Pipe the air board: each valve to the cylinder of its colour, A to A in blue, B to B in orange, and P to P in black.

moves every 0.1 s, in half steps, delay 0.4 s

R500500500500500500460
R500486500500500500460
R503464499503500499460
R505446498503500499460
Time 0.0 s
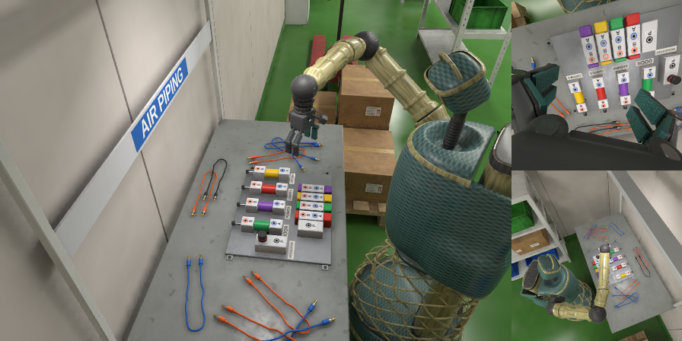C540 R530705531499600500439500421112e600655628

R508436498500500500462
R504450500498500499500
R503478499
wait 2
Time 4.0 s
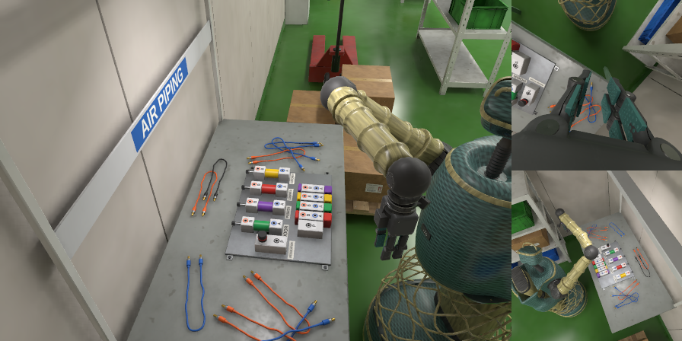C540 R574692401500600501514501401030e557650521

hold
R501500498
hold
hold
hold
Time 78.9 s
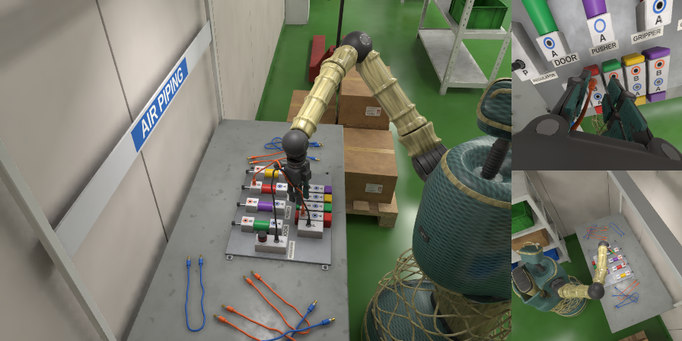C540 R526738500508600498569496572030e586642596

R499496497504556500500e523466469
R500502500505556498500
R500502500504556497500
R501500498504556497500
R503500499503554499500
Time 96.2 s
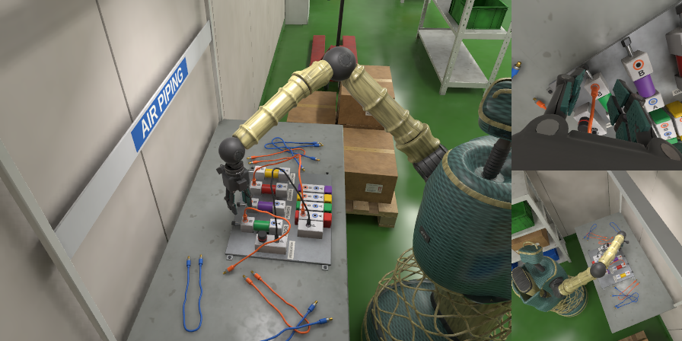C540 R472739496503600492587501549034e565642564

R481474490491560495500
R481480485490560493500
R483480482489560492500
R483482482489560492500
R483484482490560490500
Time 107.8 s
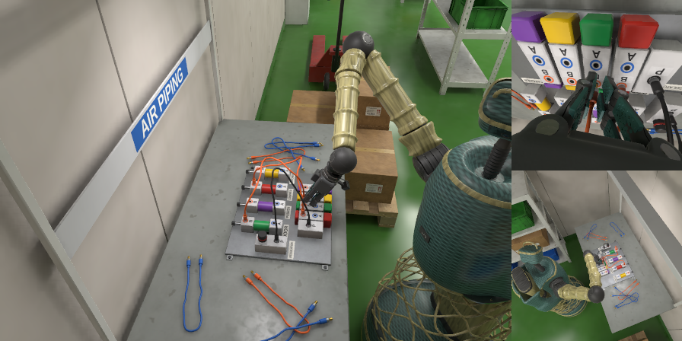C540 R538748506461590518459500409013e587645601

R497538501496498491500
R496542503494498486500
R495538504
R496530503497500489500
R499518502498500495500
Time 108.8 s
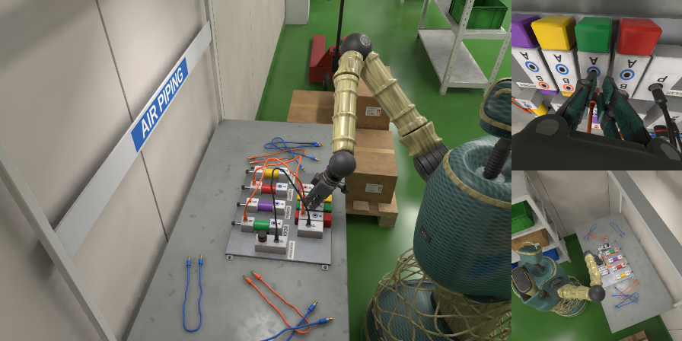C540 R539752505461591517460500408013e585646600

hold
R500494500501500503517
hold
R503496499
hold
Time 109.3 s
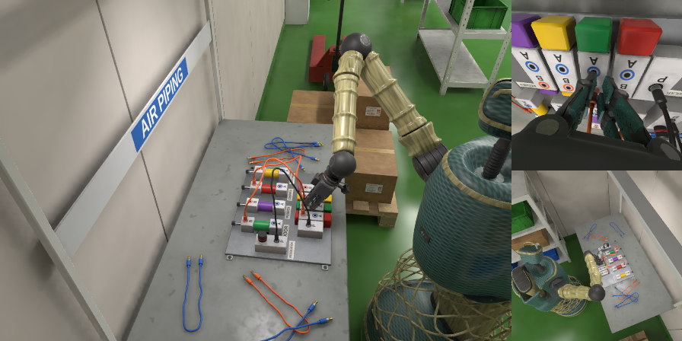C540 R539752505461591517460500408013e586645600

R507490495502498496500e501500503
R519468490502492492500e513496509
R524456481501484485500e517496511
R526456473501474476500e508502511
R521464457502466467500e485506494
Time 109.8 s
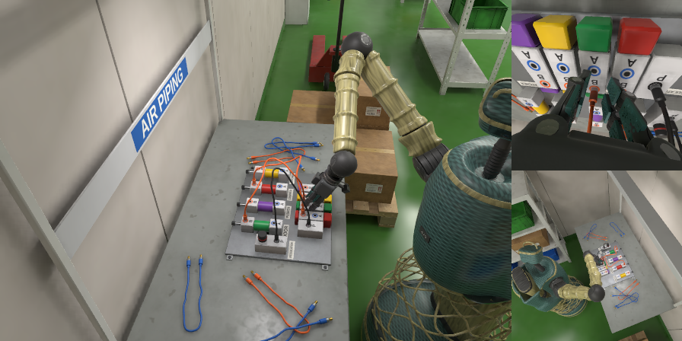C540 R539751505460590518460500408030e586645600

R519472435503462461500e459506467
R516482411503460456500e434504436
R510492392502460454500e417508409
R506500381503464452500e403516388
R502508377503466452500e399528379
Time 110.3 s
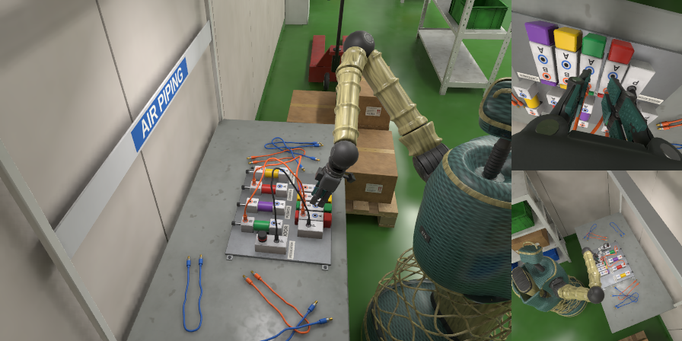C540 R545741499475596513479507403030e587645601

R496514376500470453500e400542372
R490518374501474451500e404556365
R485520374504480450500e409566356
R483522373506486451500e419574353
R482522373506490454500e431582353
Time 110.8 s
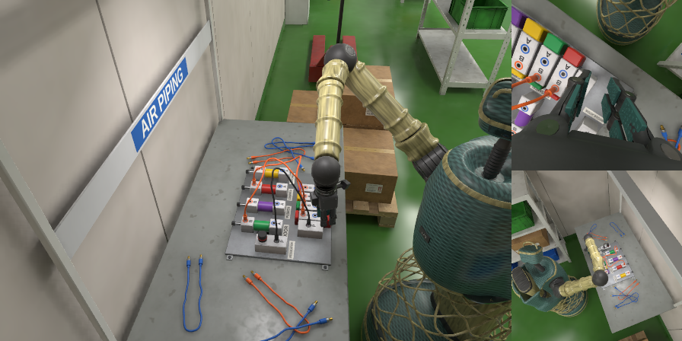C540 R547739467517598514522510403030e559650568

R479520373507496456500e444588353
R477520372510502460500e459588351
R477520372512508461500e472590352
R480524379513512466500e484590363
R482532393513512471500e493590376
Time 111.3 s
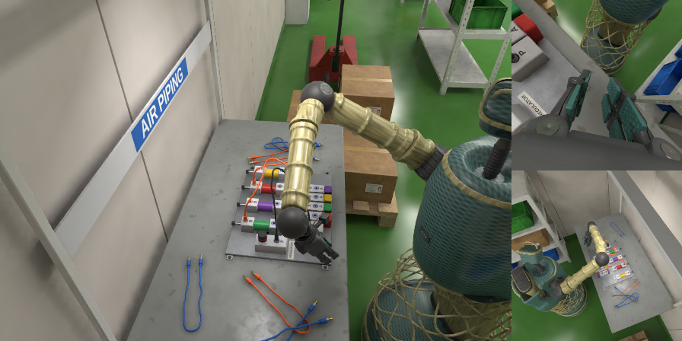C540 R542743432556580523538500408030e539670528

R488540421511510479500e499578409
R494550456506508489500e498556449
R499542484502504496500e497534480
R500520496
R501506498
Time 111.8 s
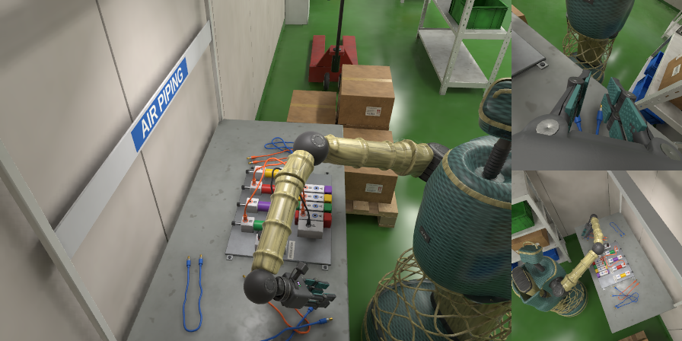C540 R536748403578557525531499405030e535690498

hold
hold
hold
hold
hold
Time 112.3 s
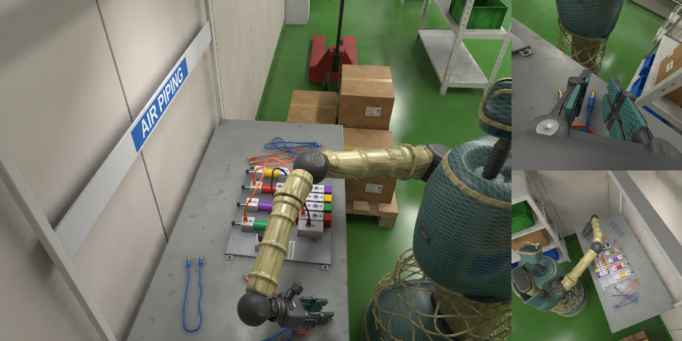C540 R535756397582552524528500404030e534698490

R499500502
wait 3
R502478501501506503500
R505452503502514508500
R512430511501522514500e507428551
R518420517501528519500e513412570
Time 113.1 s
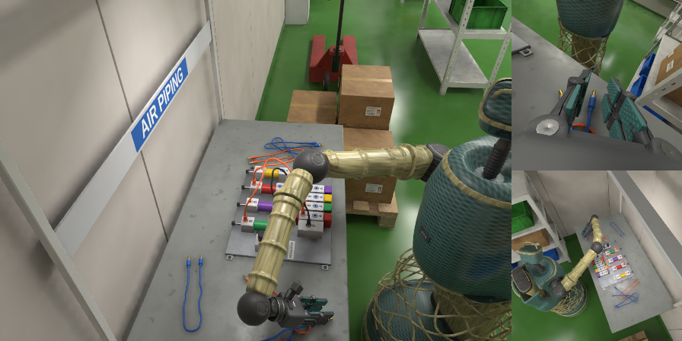C540 R535756397582552524528500404030e534698491

R524410524503532524500e524392583
R531402528504536527500e538378590
R530398529504538531500e554372590
R525402529504540536500e569374584
R523404528505540537500e582374575
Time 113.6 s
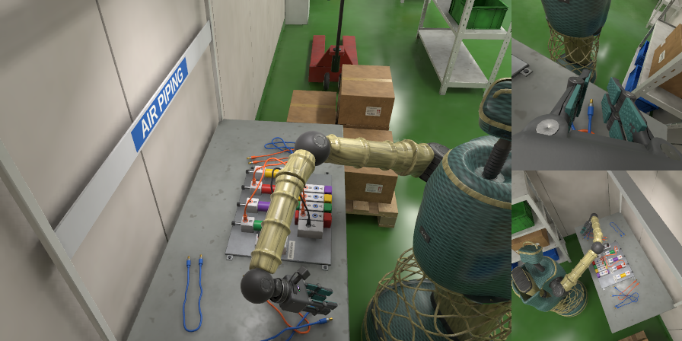C540 R537743399579560512513504401030e536683501

R524404531505536537500e594378566
R526404532505530537500e601390553
R525404529507526533500e600404542
R521416525506520528500e591422530
R517434520506514523500e575442521
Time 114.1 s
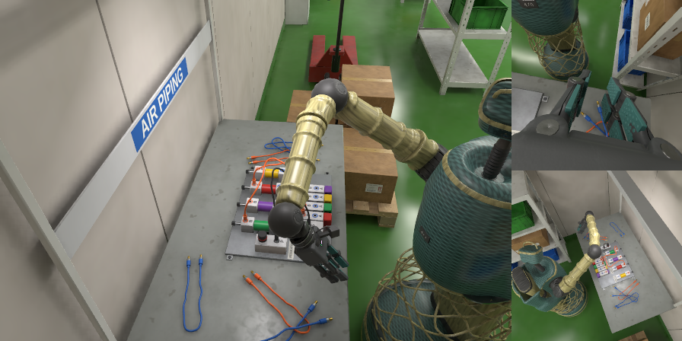C540 R545716407557582490475506403030e553649524

R510464512504508514500e543470509
Re512490502
hold
hold
hold
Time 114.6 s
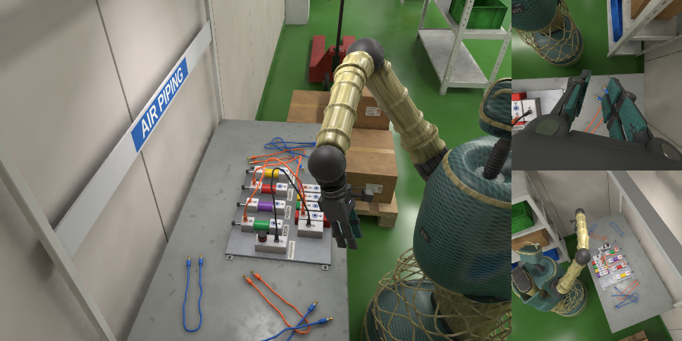C540 R552691415526595485452499412030e580623535

hold
hold
Re498492499
Re496486500
Re496484500
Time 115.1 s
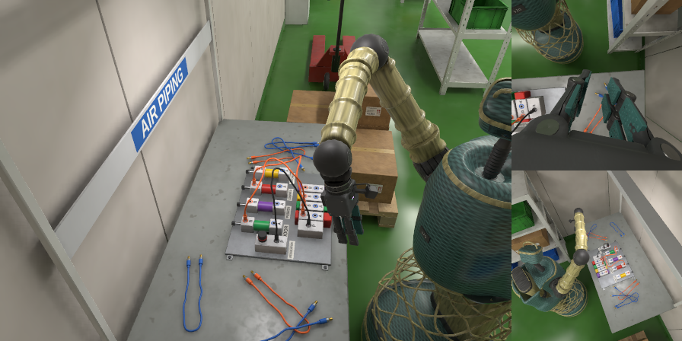C540 R552691415526595485452499413030e580623535

R500502500e496484500
Re494482499
Re494480499
Re492476498
Re492474498
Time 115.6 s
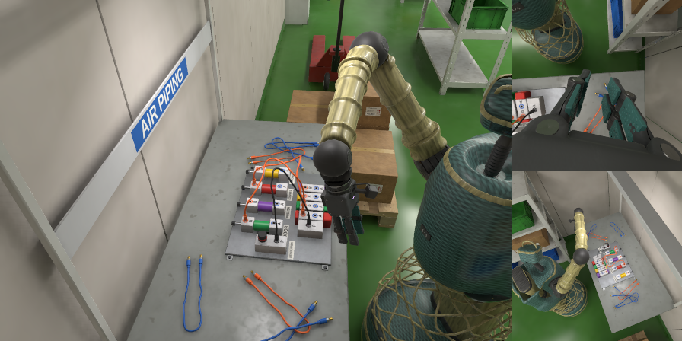C540 R551691415526595485452499412030e579621535

Re490472497
R502502501e490472497
Re490470497
Re488470496
Re488468496
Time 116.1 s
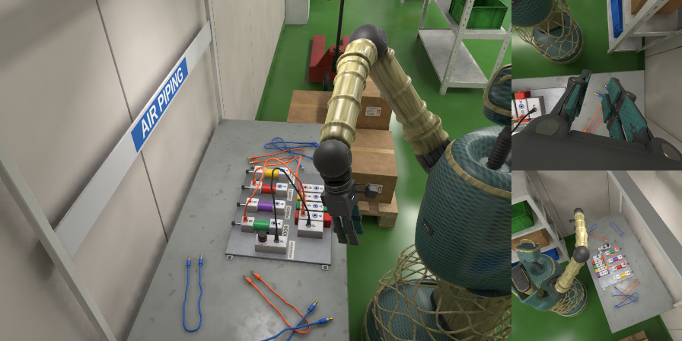C540 R551691415526595485452499412030e577615535

Re489468494
Re489468494
Re488468493
Re488468493
Re489468492
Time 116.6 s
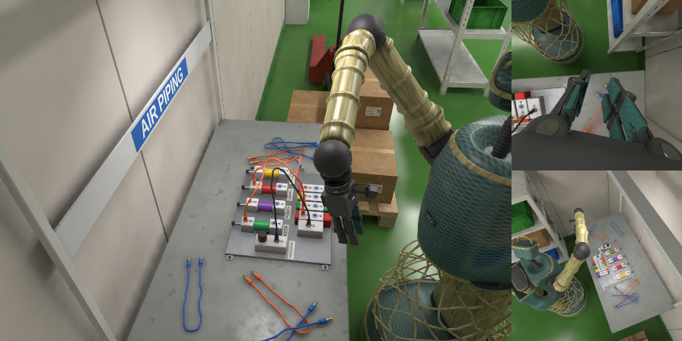C540 R551691415526595485452500412030e574606534

Re489468492
Re489468492
Re489470492
R502500501e489472492
Re489472492
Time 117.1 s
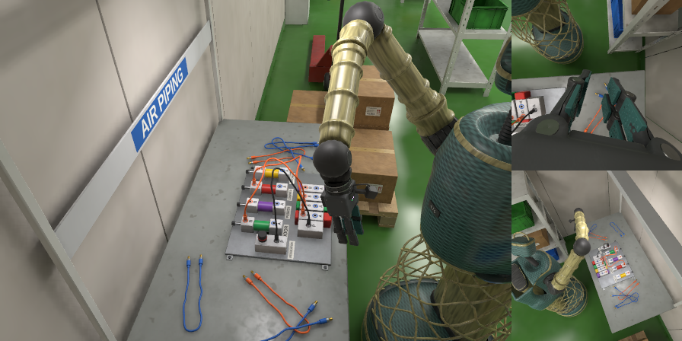C540 R551691415526595485452500412030e571597532

Re489472492
Re488472489
Re488472489
Re488472489
R500498500e487472491
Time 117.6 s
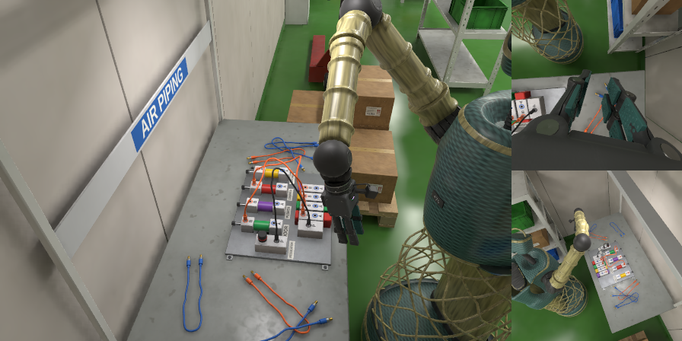C540 R551691415526595485452500412030e567588529

Re489478492
Re492484494
Re494486494
hold
Re497490496
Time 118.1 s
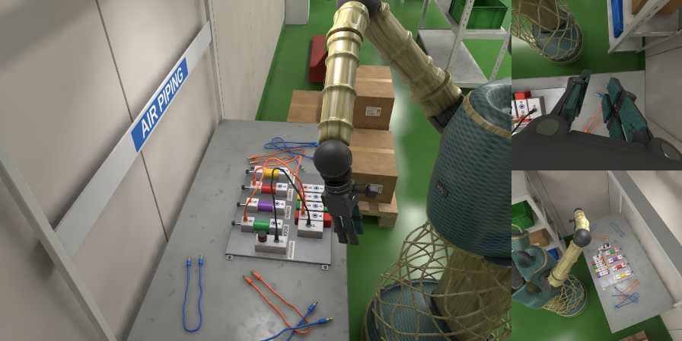C540 R551691415526595485452500412030e564581527

R503498499
hold
hold
hold
B500500502
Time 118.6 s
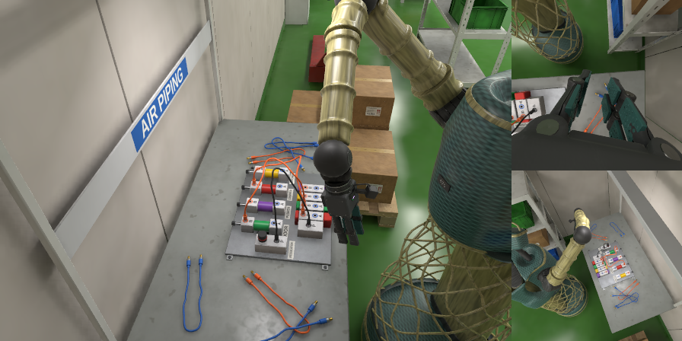C540 R551691415526595485452499412030e563578525

R500498500 B500500512
B500500528
R500500496 B500500543
B500500550
R502500496 B500500546
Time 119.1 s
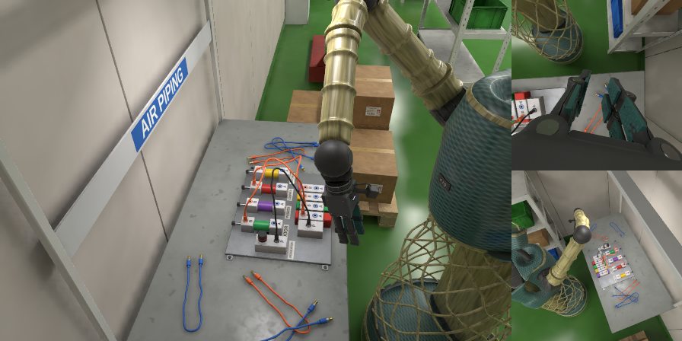C540 R552691415526595485452499412030e563578525

B500500532
B500500514
R497498505
hold
hold
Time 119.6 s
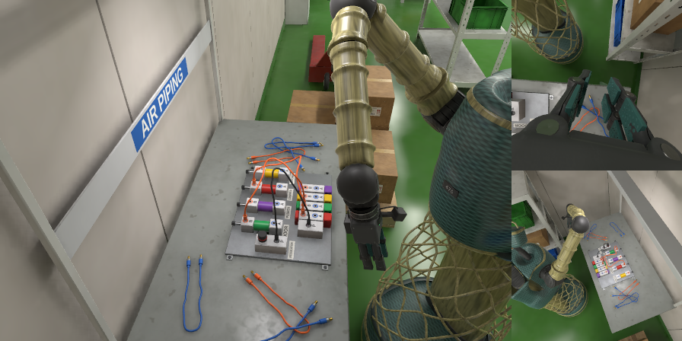C540 R564691394528596490467500406030e557578506

hold
hold
hold
R493514501499492488500
R483534502501484478500
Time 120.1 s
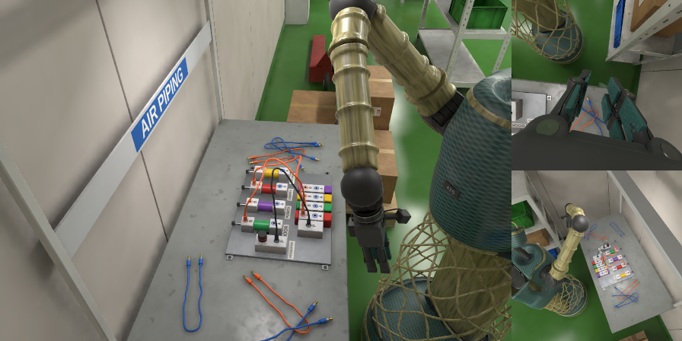C540 R564691393528595490468499405030e556577504

R465562502500480470500
R455582503500476466500
R450598505500474462500e430616465
R444606507500474462500e458594435
R445610505500474462500e476586413
